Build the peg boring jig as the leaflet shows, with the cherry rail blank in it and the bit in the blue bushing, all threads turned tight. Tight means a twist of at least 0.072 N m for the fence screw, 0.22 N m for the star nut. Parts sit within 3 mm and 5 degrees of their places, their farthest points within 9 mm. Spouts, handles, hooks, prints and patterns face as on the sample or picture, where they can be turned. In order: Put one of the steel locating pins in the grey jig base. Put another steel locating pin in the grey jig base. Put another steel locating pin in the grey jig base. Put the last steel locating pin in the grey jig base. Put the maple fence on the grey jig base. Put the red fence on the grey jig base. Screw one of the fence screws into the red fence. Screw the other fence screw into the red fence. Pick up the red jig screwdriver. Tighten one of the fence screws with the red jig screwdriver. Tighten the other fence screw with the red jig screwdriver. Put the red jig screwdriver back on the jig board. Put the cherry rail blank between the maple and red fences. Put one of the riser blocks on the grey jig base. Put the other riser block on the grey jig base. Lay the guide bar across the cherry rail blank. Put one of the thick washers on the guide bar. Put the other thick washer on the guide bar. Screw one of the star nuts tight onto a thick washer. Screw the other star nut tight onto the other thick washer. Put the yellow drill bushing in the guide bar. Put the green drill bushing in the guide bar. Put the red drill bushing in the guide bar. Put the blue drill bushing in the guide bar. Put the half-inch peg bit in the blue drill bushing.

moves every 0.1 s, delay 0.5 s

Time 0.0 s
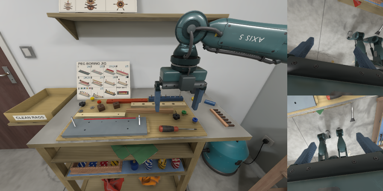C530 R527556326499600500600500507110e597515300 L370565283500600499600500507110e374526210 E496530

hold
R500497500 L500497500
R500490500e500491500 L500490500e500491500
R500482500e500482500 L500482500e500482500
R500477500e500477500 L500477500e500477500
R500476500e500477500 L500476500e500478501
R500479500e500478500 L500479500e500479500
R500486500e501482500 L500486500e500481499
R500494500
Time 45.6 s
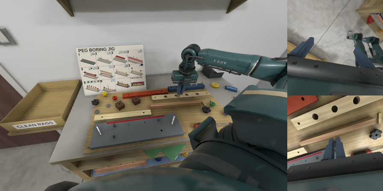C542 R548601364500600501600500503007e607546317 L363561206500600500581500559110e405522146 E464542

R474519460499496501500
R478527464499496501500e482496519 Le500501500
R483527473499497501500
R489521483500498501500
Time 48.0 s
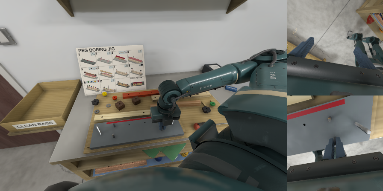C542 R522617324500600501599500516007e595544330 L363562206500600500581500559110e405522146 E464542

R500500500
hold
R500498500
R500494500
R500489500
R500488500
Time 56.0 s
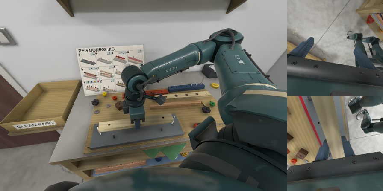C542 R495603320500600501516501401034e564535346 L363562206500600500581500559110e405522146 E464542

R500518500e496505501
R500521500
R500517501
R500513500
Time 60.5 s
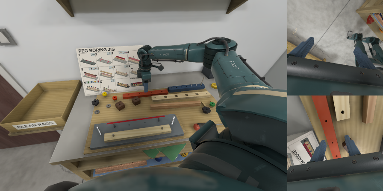C542 R503609389499600499516500401051e564541346 L363562206500600500581500559110e405522146 E464542

R501524501e496507501
R501531500e496510501
R501530500e496510501
R501526500
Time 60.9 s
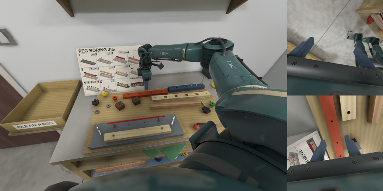C542 R504609392499600500516500401051e562541346 L363562206500600500581500559110e405522146 E464542

R500520500
R499512500
hold
R500500500
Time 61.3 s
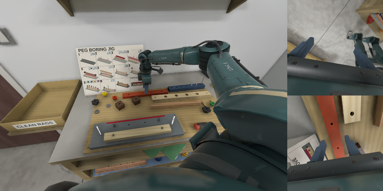C542 R504618392500600500516500401051e561543347 L363561206500600500581500559110e405522146 E464542

R500499500500500500460
R500499500500500500460
R500500500500500500460
R500500500500500500462
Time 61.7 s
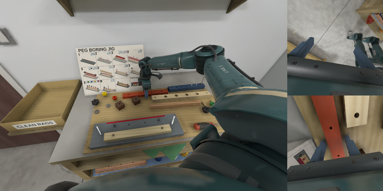C542 R504625392500600500516500401051e559547347 L363561206500600500581500559110e405522146 E464542

hold
hold
hold
hold
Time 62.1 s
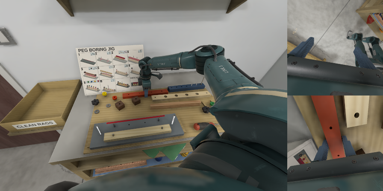C542 R504625392500600500516500401035e559547347 L363561206500600500581500559110e405522146 E464542

R500489500
R499476499
R497465489
R495464477
R493474462
R491486450
R490493445
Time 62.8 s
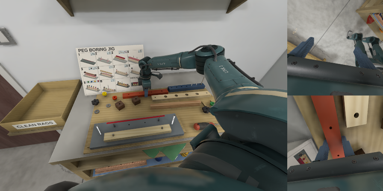C542 R504624392500600500516500401034e560546347 L363561206500600500581500559110e405522146 E464542

R489494444e508493497
R489494444e504492498
R489495443
R489495444
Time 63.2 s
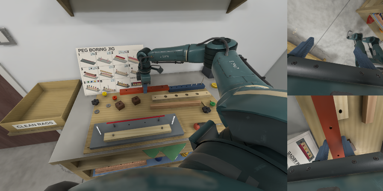C542 R502610383500600501516501401034e565540346 L363561206500600500581500559110e405522146 E464542

R489494446
R491495455
R493496466
R496498482
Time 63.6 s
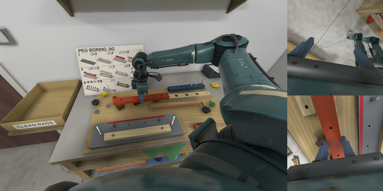C542 R498608359500600501516501401034e570538344 L363561206500600500581500559110e405522146 E464542

R499500494
hold
hold
R500509500
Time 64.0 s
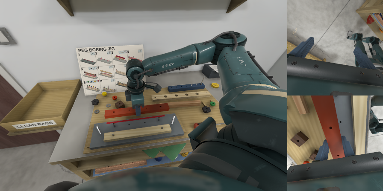C542 R494606338500600501516501401034e567536345 L363561206500600500581500559110e405522146 E464542

R500518500
R500520500
R500517500e496503501
R500513500 Le500499500
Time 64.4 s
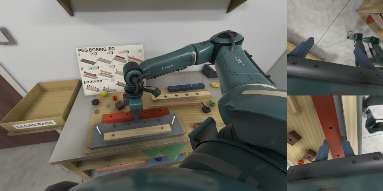C542 R493605333500600500516500401034e565536345 L363561206500600500581500559110e405522146 E464542

R500509500
R500505500
hold
hold
